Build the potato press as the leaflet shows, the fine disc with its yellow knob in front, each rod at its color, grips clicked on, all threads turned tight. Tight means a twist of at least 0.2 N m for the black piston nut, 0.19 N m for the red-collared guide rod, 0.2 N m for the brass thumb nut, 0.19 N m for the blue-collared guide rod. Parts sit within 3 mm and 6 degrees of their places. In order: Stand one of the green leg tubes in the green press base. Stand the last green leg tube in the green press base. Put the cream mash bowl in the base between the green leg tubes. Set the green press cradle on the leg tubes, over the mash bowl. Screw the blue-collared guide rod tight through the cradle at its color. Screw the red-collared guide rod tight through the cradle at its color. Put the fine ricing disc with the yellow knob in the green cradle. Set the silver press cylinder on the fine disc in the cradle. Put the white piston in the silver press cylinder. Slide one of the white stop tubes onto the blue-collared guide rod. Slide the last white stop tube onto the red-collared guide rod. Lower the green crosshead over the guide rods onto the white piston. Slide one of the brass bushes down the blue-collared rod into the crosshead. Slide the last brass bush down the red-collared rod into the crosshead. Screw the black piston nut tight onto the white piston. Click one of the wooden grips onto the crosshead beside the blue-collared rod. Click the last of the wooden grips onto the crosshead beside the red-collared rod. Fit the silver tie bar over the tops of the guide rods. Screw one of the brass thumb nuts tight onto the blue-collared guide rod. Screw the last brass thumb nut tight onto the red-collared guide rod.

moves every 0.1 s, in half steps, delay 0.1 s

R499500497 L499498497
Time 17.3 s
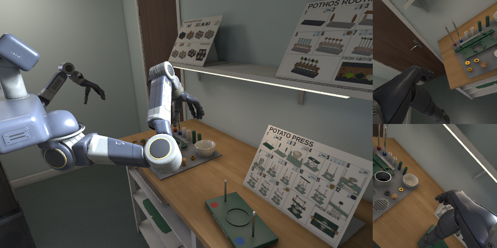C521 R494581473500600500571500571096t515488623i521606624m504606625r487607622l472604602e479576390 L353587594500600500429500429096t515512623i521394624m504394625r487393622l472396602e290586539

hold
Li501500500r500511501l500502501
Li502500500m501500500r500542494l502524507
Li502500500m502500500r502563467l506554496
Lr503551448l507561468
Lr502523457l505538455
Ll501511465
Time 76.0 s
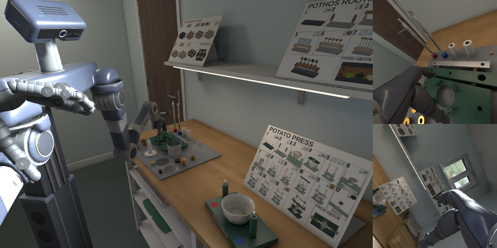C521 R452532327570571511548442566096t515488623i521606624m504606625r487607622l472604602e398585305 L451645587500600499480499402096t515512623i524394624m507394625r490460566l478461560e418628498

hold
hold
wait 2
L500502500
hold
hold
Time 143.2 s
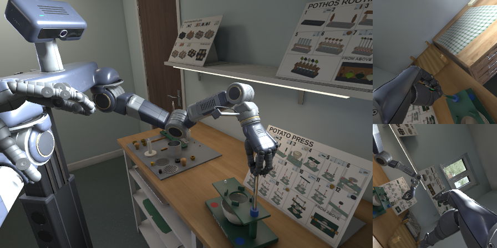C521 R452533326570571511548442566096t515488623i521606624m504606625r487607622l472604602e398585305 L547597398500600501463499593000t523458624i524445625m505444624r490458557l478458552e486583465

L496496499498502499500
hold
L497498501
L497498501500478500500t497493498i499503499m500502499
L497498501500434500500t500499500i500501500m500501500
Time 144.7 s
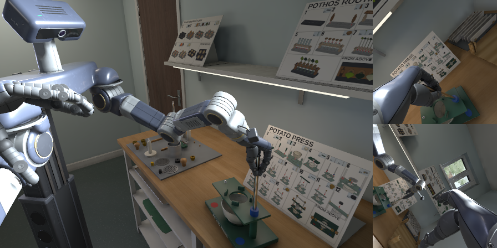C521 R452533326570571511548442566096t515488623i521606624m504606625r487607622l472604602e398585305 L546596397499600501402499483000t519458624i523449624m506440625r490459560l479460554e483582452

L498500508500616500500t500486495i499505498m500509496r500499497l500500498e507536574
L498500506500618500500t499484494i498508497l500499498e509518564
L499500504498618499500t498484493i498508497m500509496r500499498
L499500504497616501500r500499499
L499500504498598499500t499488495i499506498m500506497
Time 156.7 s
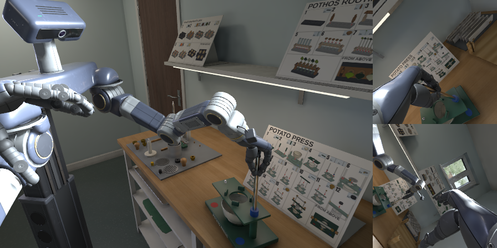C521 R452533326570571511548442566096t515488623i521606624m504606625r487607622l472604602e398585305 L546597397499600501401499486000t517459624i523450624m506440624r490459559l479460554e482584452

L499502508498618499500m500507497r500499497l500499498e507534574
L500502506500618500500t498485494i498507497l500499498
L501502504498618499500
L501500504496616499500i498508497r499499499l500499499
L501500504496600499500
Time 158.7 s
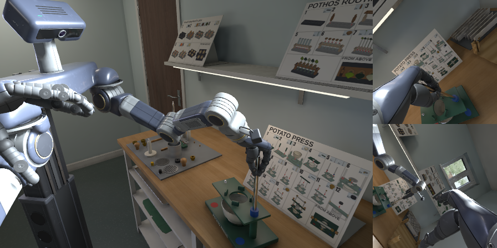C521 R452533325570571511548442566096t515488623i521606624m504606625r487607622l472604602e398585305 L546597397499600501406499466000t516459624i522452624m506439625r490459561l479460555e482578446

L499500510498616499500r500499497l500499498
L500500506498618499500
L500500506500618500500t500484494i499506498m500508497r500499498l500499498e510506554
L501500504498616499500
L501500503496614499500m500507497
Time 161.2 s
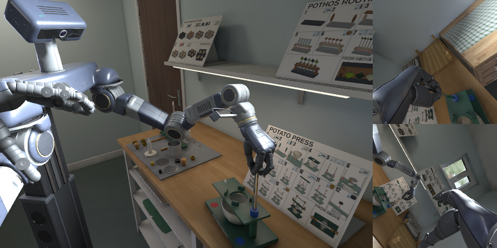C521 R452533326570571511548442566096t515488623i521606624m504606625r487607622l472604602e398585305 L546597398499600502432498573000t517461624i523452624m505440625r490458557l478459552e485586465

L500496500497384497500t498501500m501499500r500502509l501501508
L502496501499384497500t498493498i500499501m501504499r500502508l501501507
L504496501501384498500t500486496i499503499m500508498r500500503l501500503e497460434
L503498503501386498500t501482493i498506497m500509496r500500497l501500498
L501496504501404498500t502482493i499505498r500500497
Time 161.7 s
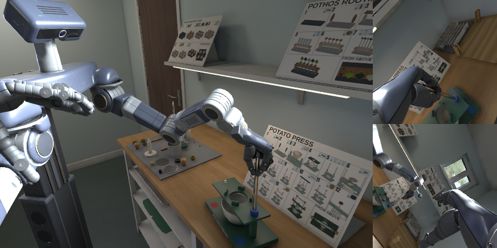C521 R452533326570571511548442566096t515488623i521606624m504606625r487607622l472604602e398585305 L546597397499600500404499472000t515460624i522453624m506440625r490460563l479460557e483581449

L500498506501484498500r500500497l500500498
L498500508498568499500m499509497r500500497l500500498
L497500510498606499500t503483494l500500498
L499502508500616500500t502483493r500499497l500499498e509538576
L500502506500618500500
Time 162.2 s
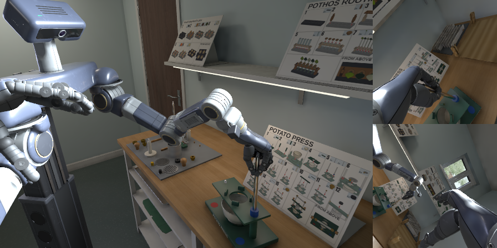C521 R451532327570571511548442566096t515488623i521606624m504606625r487607622l472604602e398585305 L546597397499600501402499521000t517459624i524452624m505441625r490460559l479460554e483586459

L500502506498618499500l500499498
L501502504498618499500
L501500503498612499500r499499499l500499498
L501500503496576501500
L500500500494530498500
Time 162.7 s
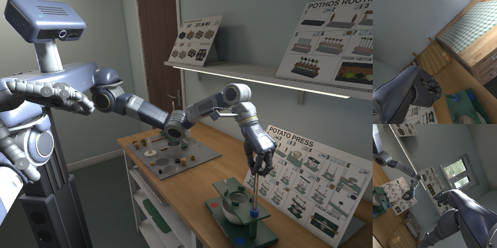C521 R452532327570571511548442566096t515488623i521606624m504606625r487607622l472604602e398585305 L546597399499600502462498593000t517459624i524451624m505441625r490458556l478459551e487582465

Lt500484493r500498499
L500500500498502499500
hold
hold
L501500498498454499500t500486495m500506497
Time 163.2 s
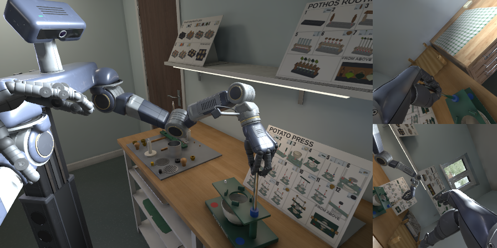C521 R451532326570571511548442566096t515488623i521606624m504606625r487607622l472604602e398585305 L546597399500600501465499594000t517460624i524451624m505441625r490457556l478458551e487582465

L499498497498408499500t500494498i499502499m500503499
L501498498499390497500t501500500i500499500m500499500
L501498498501386498500t499502501i501497502m501499501r500503510l501502508
L503496499501384498500t500494498i500498501m501503499
L502496501499382497500t501487495i499502499m501507497r500502505l501501505
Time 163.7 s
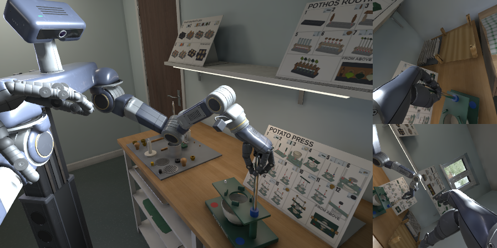C521 R451533326570571511548442566096t515488623i521606624m504606625r487607622l472604602e398585305 L546597397499600501402499521002t515462625i523452625m506439626r490459563l479461557e483586458

L501498503499384497500t503480492i498506497m500509496r500500497l500499498e495450425
L501496504501394498500r500500497
L500496506501466498500t503482493m499509496r500500497
L498500506500554500500r500500497l500499498
L498500508500602500500t503483493l500499498
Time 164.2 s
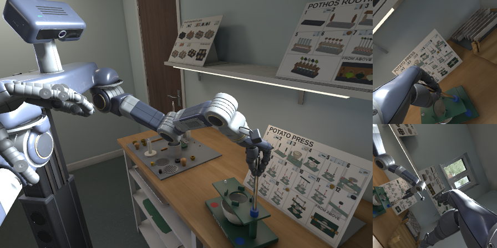C521 R452533326570571511548442566096t515488623i521606624m504606625r487607622l472604602e398585305 L546597397499600501403500474000t515460624i523453624m506440625r490460560l478459554e483581450

L499500508498616499500
L500500506498618499500r500499498l500499498e507526570
L500500506498618499500
L501500504498618499500
L501500503498616499500r500499499l500500499
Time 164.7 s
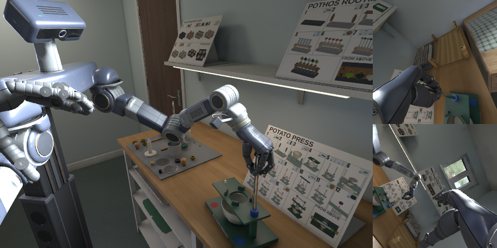C521 R451532326570571511548442566096t515488623i521606624m504606625r487607622l472604602e398585305 L546597398499600502433498574000t516460624i523452624m505440625r490459557l478458552e485586465

L501498503496584499500
L500498500494538498500
Lr499499499
hold
Lt500484494m500507497
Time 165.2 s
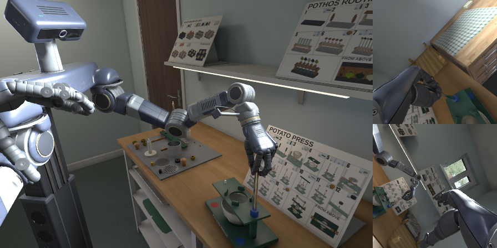C521 R452532326570571511548442566096t515488623i521606624m504606625r487607622l472604602e398585305 L546597399500600501465500594000t517459624i523452624m505441625r489457556l478458551e487582466

Lt500492498i499503499m500503499
Lt501500500i500501500m500500499r501500500
Lt500502500i500498500m500498500
Lt500503500i500497500m500497500
Lt500503499i501495500m500496500
Lt499509500i502485501m500492500r500502502l501501502
Lt498510500i502481501m501494500r499501504l500501503
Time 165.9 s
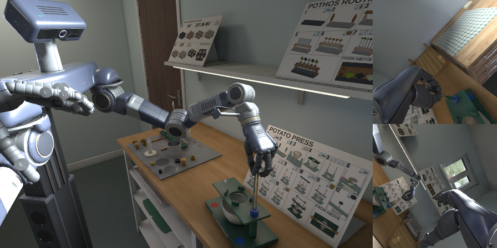C521 R452533326570571511548442566096t515488623i521606624m504606625r487607622l472604602e398585305 L546597398500600500465500594010t517465624i524446624m505435625r491458556l478458551e487582465

Lt498507500i499484500m501498500l500501504
Lt499503500i499494500m501502500r500501506l501503504
Lt499501500m500501500l501502504
L497500503497492501500i500502501r500501505l501501504
L499502504492478504500t500502500i500500501r500500502
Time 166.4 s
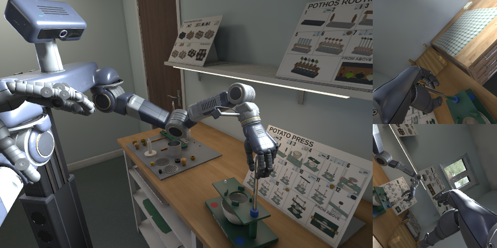C521 R452532326570571511548442566096t515488623i521606624m504606625r487607622l472604602e397585305 L546597398500600499463501593025t515473624i524432625m506433625r490460564l479461558e486583466

L501502504489468507500r500500502
L500502506487462508500i500499500m500499501l500500501
L498504506482448511500t500502500m500498500
L498508508477434513500t500501500
L498510508474426515500t500502500i500498500m500498500
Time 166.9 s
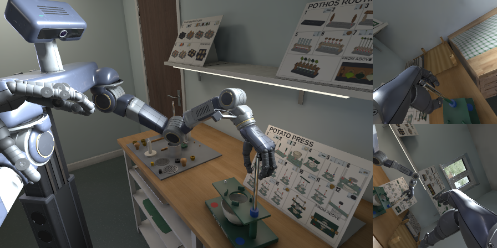C521 R452533326570571511548442566096t515488623i521606624m504606625r487607622l472604602e397585305 L547599398495598482426508566029t515475624i524432626m506431625r490460566l479461560e482593468

L496512507474422517500t500501500
L496516505473422518500t500503500i500497500m500497500
L496520505472422516500t500501500i500499500m500499500
L497540503477434513500t500502500i500498500m500498500e467536491
L497566503484454510500
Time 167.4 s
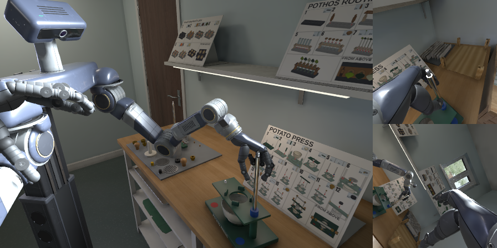C521 R452532326570571511548442566096t515488623i521606624m504606625r487607622l472604602e397585305 L546605398503590456400503500033t515477624i524429626m506429625r490460566l479461560e472605466

L497584503492476506500
L497590503
L497582503500498500500
L497566503
L497548501
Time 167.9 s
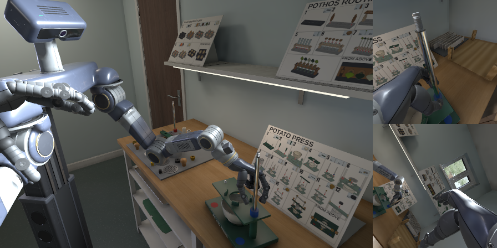C521 R452533326570571511548442566096t515488623i521606624m504606625r487607622l472604602e398585305 L546627398505588453401500488035t515478624i524428626m506428625r490460566l479461560e463614468

L499536502
L499524502
L497516503i500502500m500501500
L497510503t500496500i500506500m500505500
hold
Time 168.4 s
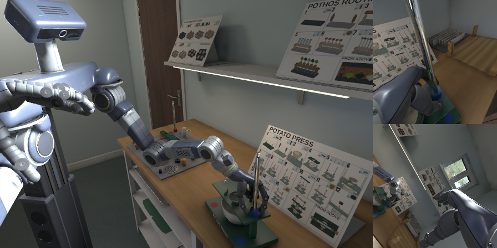C521 R452533326570571511548442566096t515488623i521606624m504606625r487607622l472604602e398585305 L546634398505588454401500488033t515478624i524430626m506429625r490460566l479461560e461616468

Lt500496500i500506500m500505500
Lt500497501i500506500m500501500
Lt500497501i500501500m500499500
Lt500496500
Lt500494499
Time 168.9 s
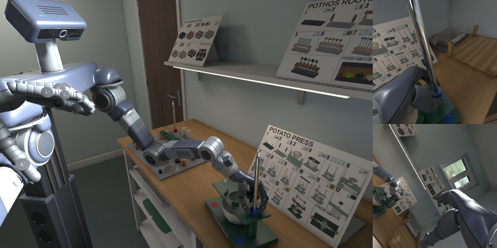C521 R452533326570571511548442566096t515488623i521606624m504606625r487607622l472604602e398585305 L547634398505588454401500488024t515472625i524434626m506431626r490460566l479461560e461616468

Lt500494500
Lt500498499i499504499m500502499
Lt502484495i498512497m500509497r500500498l500500499
Lt503470487i497519494m499516494r500500497l501500497
Lt505462481i497522491m499519492
L499498504500516500500r500500497l501499497
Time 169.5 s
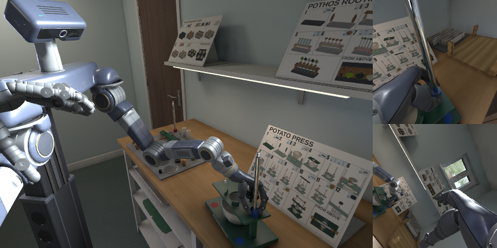C521 R452533326570571511548442566096t515488623i521606624m504606625r487607622l472604602e398585305 L546634398505588454401500489018t515468624i524436626m506433625r490460563l479461557e461616468

L501498504500540500500i497521491r500500497l501499497
L503498503500556500500i496521492m500518492
L503498503498562499500r500500497l500500498
L503498503498562499500
L504498501500560500500r500499497l500500498
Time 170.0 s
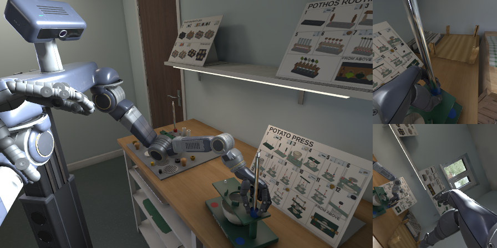C521 R452532326570571511548442566096t515488623i521606624m504606625r487607622l472604602e398585305 L546634398483589457407500537017t517468624i525437625m506434624r490460559l479460554e468611472

L502498501500544500500
L499496502498520499500
Lt501463481i496519492m500516494r499499499l500499499
hold
hold
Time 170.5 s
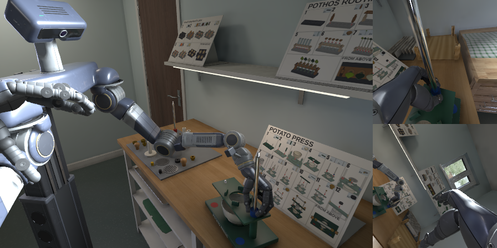C521 R452533326570571511548442566096t515488623i521606624m504606625r487607622l472604602e397585305 L547634398475589461416500555017t518468624i525437625m506434624r490459557l479459552e472606472

Lr500499499l500499499
hold
L499496502
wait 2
Lt500472488i497514495m499511496
Lt500492498i499504499m500504499
Lt500501500i500499500m500499500
Lt500502500i500498500m501498500
Lt500502500i500496500m500496500
Lt500503499i500495500m500495500
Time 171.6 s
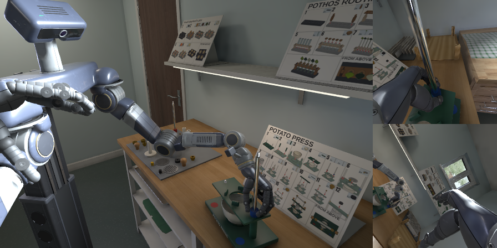C521 R452533326570571511548442566096t515488623i521606624m504606625r487607622l472604602e397585305 L547634398475589461416500555023t517472625i525436625m506433624r490458556l478458551e472606472

Lt499507499i500495500m500495500r500502503l500501501
Lt499505500i499497500m500498501r500502506l501502505
Lt499503500m500501501r500501505l500502504
Li499499500r500500503
Lt499499500r500500502l501501503
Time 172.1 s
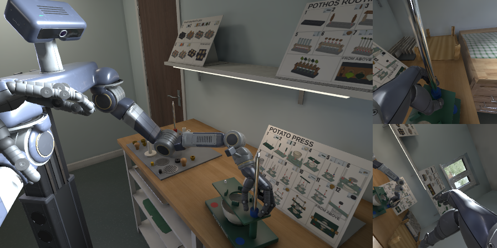C521 R452533326570571511548442566096t515488623i521606624m504606625r487607622l472604602e397585305 L547634398475589461416500555033t516477624i524430625m506429625r490459562l478461555e473606472

Lr500500502l501501503
Lr500500502
Lr500500502l500500502
Lr500500502
Lr500500502
L497500503
hold
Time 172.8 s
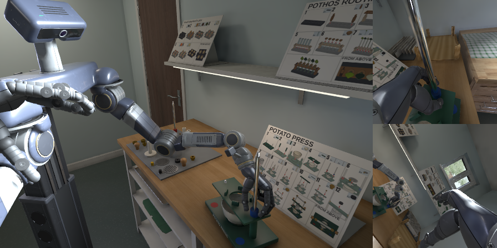C521 R452533326570571511548442566096t515488623i521606624m504606625r487607622l472604602e397585305 L547634398475589461416500555032t515477624i524430625m506429625r490460566l479461559e472606472

hold
L499498502500494500500
L497500503499464502500
L491500503499432502500
L488500504500416500500
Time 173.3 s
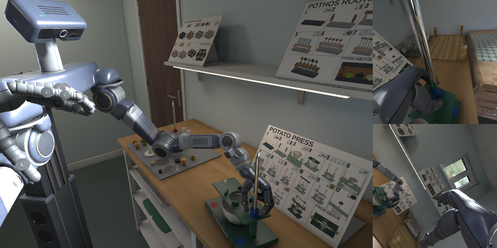C521 R452533326570571511548442566096t515488623i521606624m504606625r487607622l472604602e397585305 L547634398485588456405499530032t515477624i524430625m506430625r490460566l479461559e467612472

L489500501500416500500t500498500i500502500m500502500
L496498501500442500500t500496500i500505500m500505500e483510482
Lt500496500
Lt500496500i500505500m500499500
L497500503500500500500t500497500i500505500m500498500
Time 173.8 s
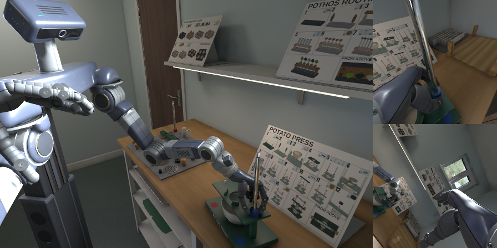C521 R452533326570571511548442566096t515488623i521606624m504606625r487607622l472604602e398585305 L547634398505588453401500489024t515472624i524434625m506433625r490460566l479461559e462615469

Lt500497500i500505500
Lt500492498i499505498m500506498r500500499
Lt501480493i498511496m499512496r500500497l500499498
Lt503469487i497518493m499517493l501500497
Lt504465483i497521492m499518492r500500497l501499497
